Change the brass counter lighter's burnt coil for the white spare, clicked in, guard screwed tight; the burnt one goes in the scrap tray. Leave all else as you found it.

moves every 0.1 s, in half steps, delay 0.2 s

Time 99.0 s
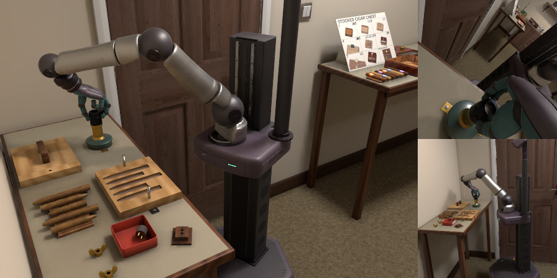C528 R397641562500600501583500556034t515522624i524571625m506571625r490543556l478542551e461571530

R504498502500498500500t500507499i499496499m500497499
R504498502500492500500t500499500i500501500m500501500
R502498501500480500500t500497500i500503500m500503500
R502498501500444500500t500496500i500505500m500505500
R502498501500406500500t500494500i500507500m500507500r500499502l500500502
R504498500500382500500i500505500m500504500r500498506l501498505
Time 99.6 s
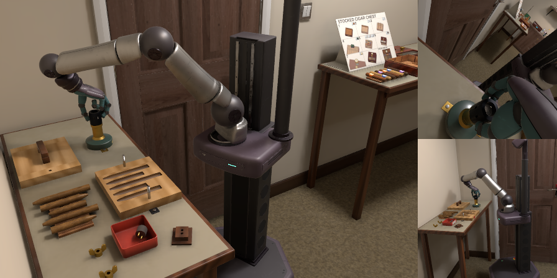C528 R397641562500600500578500562039t515519625i524573625m506574625r490543556l478542551e462570530

R503498499500372500500t500498500i500502500r500499504l501497505
R503498499500370500500r500497504l501498505
R503498499502368501500r500498504l500500503
R503500499502368501500l500500502
R503500499500370500500l500500502
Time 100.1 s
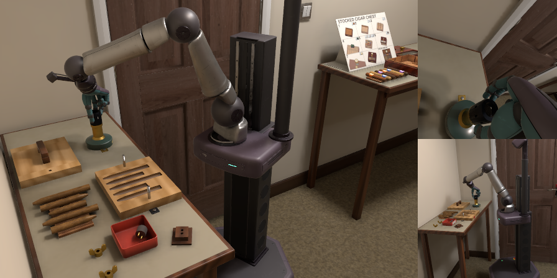C528 R397641562501600499497501600049t515514625i524579625m506579625r490540562l479539557e481558532

R501500498499382502500r500501502
R502498501499396502500
R502498501499406502500
R502498501499418502500
R501498503501426503500e516494542
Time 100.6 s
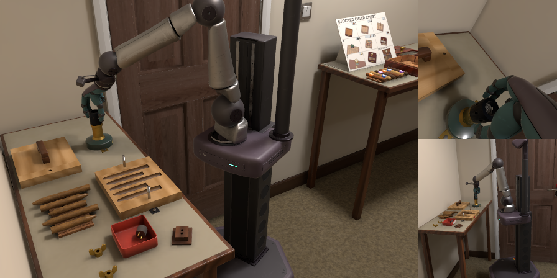C528 R398642562501600500418501557049t515515625i524579625m506579625r490540566l478539559e499549547

R501498503501432503500
R500498504499434502500e500498543
R499498502500432500500
R499498502500430500500e486504544
R500498500499428502500
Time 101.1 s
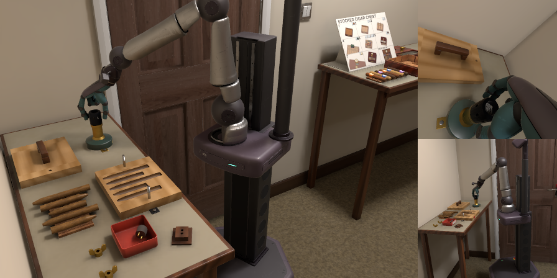C528 R398642562501600500400501503049t515515625i524579625m506579625r490540566l478539559e503548556

R500498500499420502500
R500498500497404501500
R500498500498390499500
R501500503498380499500
R501500503500374500500
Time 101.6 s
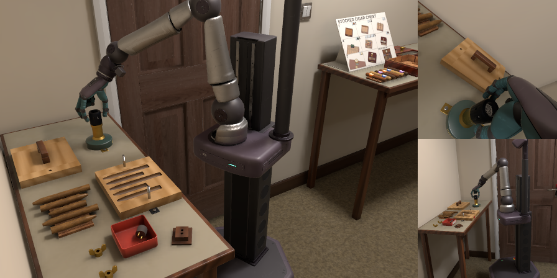C528 R397641561501600500419501442049t515515625i524579625m506579625r490540566l478539559e497550566

R501500503500370500500
R502502501500370500500
R502502501500370500500
R502502501501370498500
R502502501501370498500
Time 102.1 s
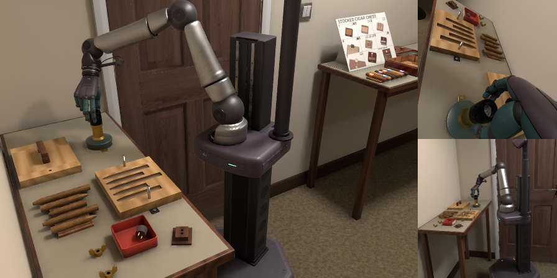C528 R397641562499600500505500400049t515515625i524579625m506579625r490540566l478539559e477559580

R502502501502386496500
R502500501504428497500
hold
R504500500
hold
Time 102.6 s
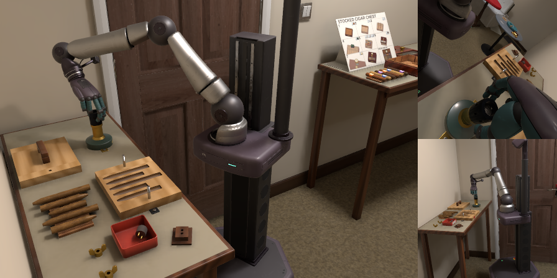C528 R397641562500600499576500435049t515515625i524579625m506579625r490540566l478539559e460572582

R503500499500500500500
Rt500505500i500495500m500495500
hold
R503498499500502500500t500505500i500495500m500495500
Rt500505500i500495500m500495500
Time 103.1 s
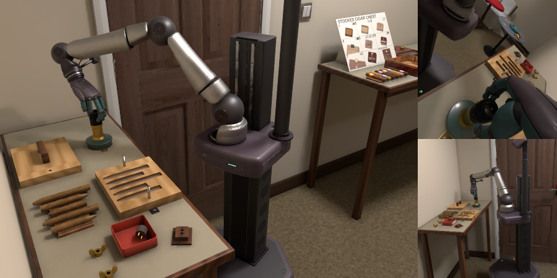C528 R397641562500600500577500436044t515517625i524576625m506576625r490540566l478539559e459572581

R504498502500504500500i500495500m500495500
R504498502500506500500t500501500i500499500m501500500
R502500501500512500500t501511498i499495499m500496499r500500499l501500499
R502500501500522500500t502525493i498489497m500490496r500500497l501500498
R502498501500544500500t504535488i498483495m499484494l501500497
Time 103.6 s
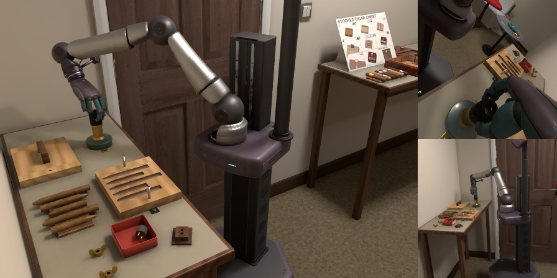C528 R397641562500600500575500434038t515519625i524572626m507572625r490540566l478539559e459572582

R504498500502576501500r500500497
R504498500502604501500t504533488i498482495m499483494r500500497l500500498
R504498500499620502500r500500497l500500498
R503498499499624502500t505533488r500500497l500500498
R503498499499624502500
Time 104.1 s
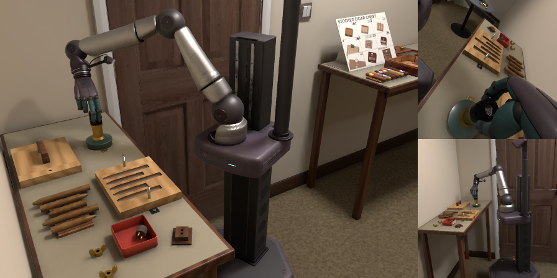C528 R397642562500600501531501405034t514522624i524571625m506571625r490540561l479540556e467566583

R503498499500624500500r500501497l500501498
R503498499500624500500
R503498499501622503500
R503498499501618503500i497482495r500501499l500501498
R503498499501610503500
